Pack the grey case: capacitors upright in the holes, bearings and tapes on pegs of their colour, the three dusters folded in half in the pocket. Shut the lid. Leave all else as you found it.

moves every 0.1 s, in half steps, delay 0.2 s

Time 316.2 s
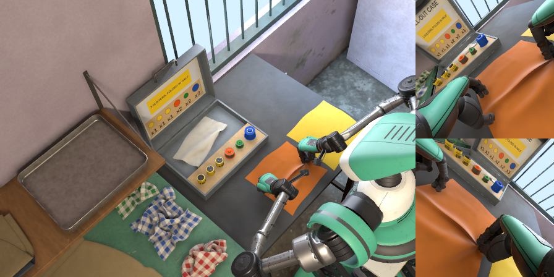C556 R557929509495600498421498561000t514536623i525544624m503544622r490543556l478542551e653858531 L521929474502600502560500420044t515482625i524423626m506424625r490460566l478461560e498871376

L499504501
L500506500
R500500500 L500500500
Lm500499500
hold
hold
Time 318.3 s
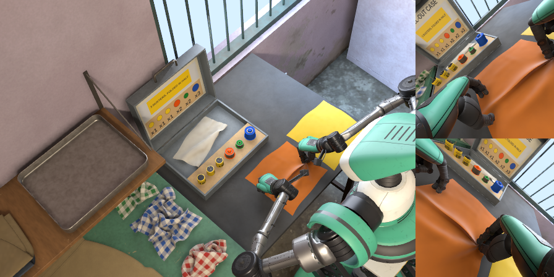C556 R557929509495600498421497561000t514536623i525544624m503544622r490543556l478542551e653858531 L521930474502600502560500420044t515483625i524425626m506424625r490460566l478461560e498872376

L501506499t500494500i500506500m500506500
Li500506500
Lt501493500i500507500m500506500
Lt501498499i500507499m500502499
Li500507499m500501499
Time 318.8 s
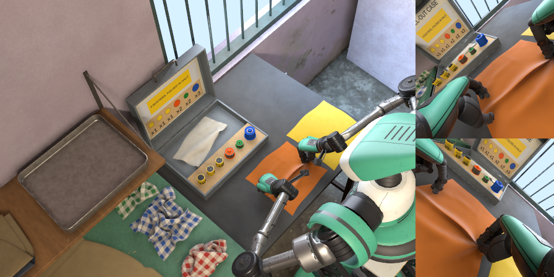C556 R557929509495600498421498561000t514536623i525544624m503544622r490543556l478542551e653858531 L521930475502600503560501420033t515480625i524436626m506428626r490460566l478461560e498872376

Li500506500
hold
Li500504500
Li500506500
Li500506500
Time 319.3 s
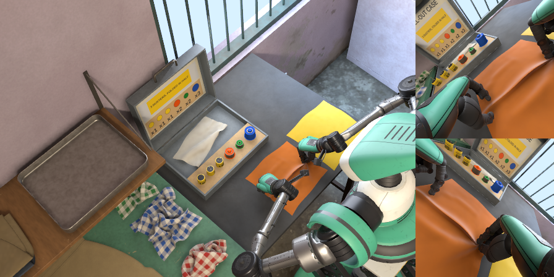C556 R557929509495600498421498561000t514536623i525544624m503544622r490543556l478542551e653858531 L521930475502600503560501420030t515480624i524443626m507428625r490460566l478461560e498872376

L499506499i500506499
Li500508498
Lt501489499i498507498m500504499r500500499l500500499
L501506499t502479495i497508496m499509497r500500497l501500497
Lt503469491i496511494m499514495
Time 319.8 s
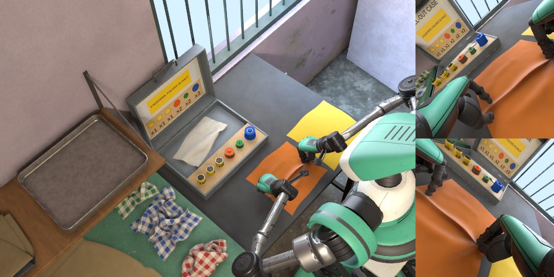C556 R557929509495600498421497561000t514536623i525544624m503544622r490543556l478542551e653858531 L521930475502600503560501420025t515480624i524452625m507428625r490460566l478461560e498872376

L499506501t503471491i497510495m499512496r500500497
Lr500500497l501500498
Lt502481493i495510496m500504500l501500498
Lt503480493i496512495m500504501r500500497l500500498
Lt503480493m500504500r500500497l500500498
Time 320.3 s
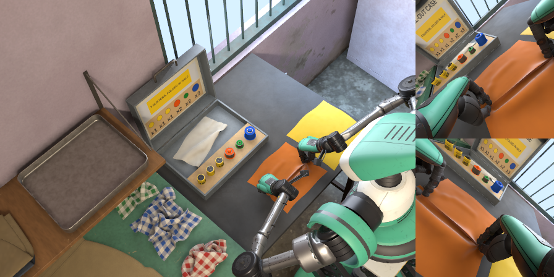C556 R557929509495600498421497561000t514536623i525544624m503544622r490543556l478542551e653858531 L522931474502600502560501420000t515464622i523455624m505443620r490460561l479461556e498872376

Lt503479492i494510495m500505499l500500498
Lt504478492m500506498r500499497l500499498
Li495512494l500499498
Li494512494
L499504499t504480491m500504499r500499499l500499499
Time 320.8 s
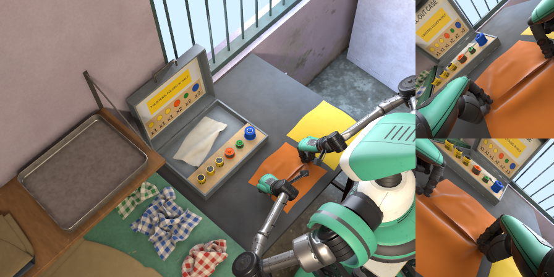C556 R557929509495600498421497561000t514536623i525544624m503544622r490543556l478542551e653858531 L522931475502600503560501420000t514460622i525454624m506447621r490459557l479460552e498872376

L499504499500500500500l500499499
Li496515493r500499499
R499494501 L496498498r499499499
R500486500 L497490497
R500478500 L499482499i495514493r500499500
R500476500 L500476500t504480491m500504498
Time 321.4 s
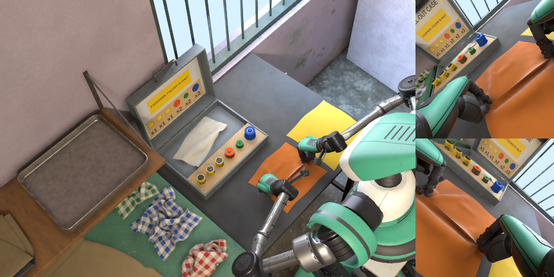C556 R557928509495600498421497561000t514537623i525544624m503544622r490543556l478542551e653857532 L522930474503600503560501420000t514460622i524453625m506448621r490458556l478459551e498872376

R500474500 L500472500
R500472500499498499500 L500472500
R499470501 L499470501
R497470503 L499470501
R497468503 L497468503
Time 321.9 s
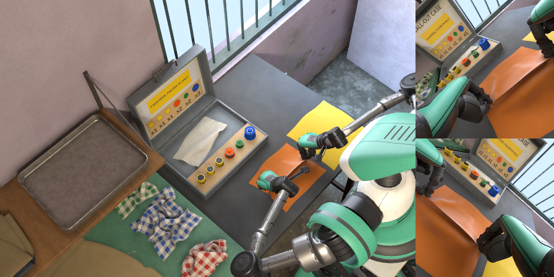C556 R557921509496600497420498560000t514537623i525544624m503545622r490543556l478542551e654854532 L521923475502600503560501420000t514459622i525453625m506448621r490457556l478459551e497870376

R496466504 L496466504501500499500
R495466507499502499500 L494464505
R494464508 L494464505
R493466507 L493466507
R493464507 L493466507499500499500e491482508
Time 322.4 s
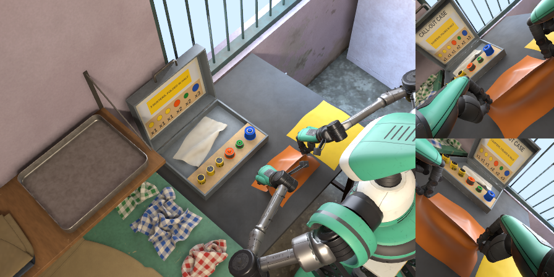C556 R555912511496600496421499561000t514537623i525544624m503545622r490543556l478542551e654851533 L520913476503600503560501420000t514459622i525453625m506448621r490457556l478459551e496867377

R493464507499498499500 L491464508e488480508
R493466510 L491464508
R491468511 L491466508501500499500
R490466510 L491466508
R490466510501500501500 L490468510501502501500
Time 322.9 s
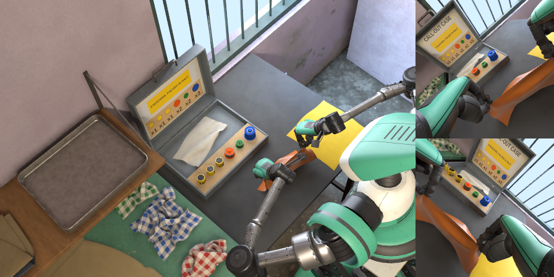C556 R553903513497600496420500560000t514537623i525544624m503545622r490543556l478542551e653847534 L518904478504600503560500420000t514459622i525453625m506448621r490457556l478459551e494863379

R491468511 L490470510
R490470512 L488470511501500501500
R487470512501500501500 L487470512
R487472512 L487470512
R488474514 L487472512501500501500
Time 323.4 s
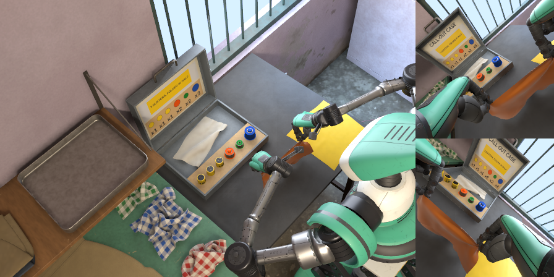C556 R550894516496600497420498560000t514537623i525544624m503545622r490543556l478542551e652845535 L515896481503600504560502420000t514459622i525453625m506448621r490457556l478459551e492861382

R488474514501500501500 L487476512
R487476512 L487476512
R487478512 L487476512501500501500
R488478514 L488478511
R490480512501500501500 L488480511
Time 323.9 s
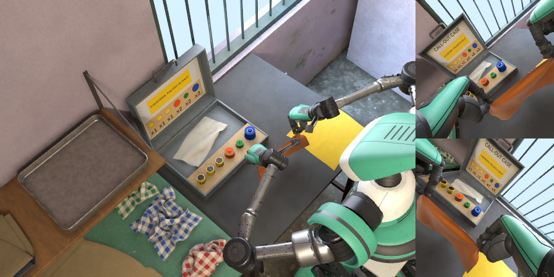C556 R547888519495600497420498560000t514537623i525544624m503545622r490543556l478542551e650843535 L511889485502600505560503420000t514459622i525453625m506448621r490457556l478459551e492859385

R490482510 L490482510
R493490507 L493488507
R497496503
hold
hold
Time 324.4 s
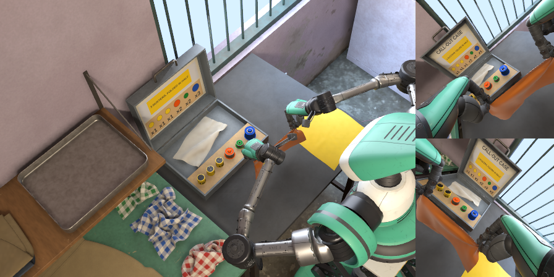C556 R544884522495600498420497560000t514537623i525544624m503545622r490543556l478542551e648842535 L509886487502600505559503420000t514459622i525453625m506448621r490457556l478459551e491858387

hold
hold
hold
hold
hold
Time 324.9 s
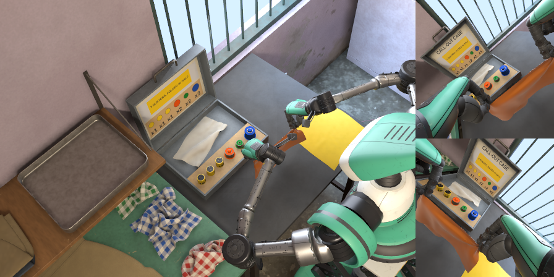C556 R544884522494600498420497560000t514537623i525544624m503545622r490543556l478542551e648842535 L509886487502600505559503420000t514459622i525453625m506448621r490457556l478459551e491858387

hold
hold
hold
hold
hold
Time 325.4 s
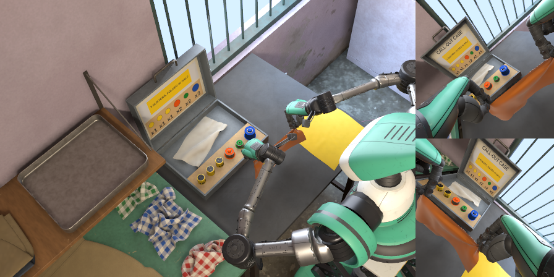C556 R544884522494600498420497560000t514537623i525544624m503545622r490543556l478542551e648842535 L509886487502600505559503420000t514459622i525453625m506448621r490457556l478459551e491858387

hold
hold
hold
hold
hold
hold
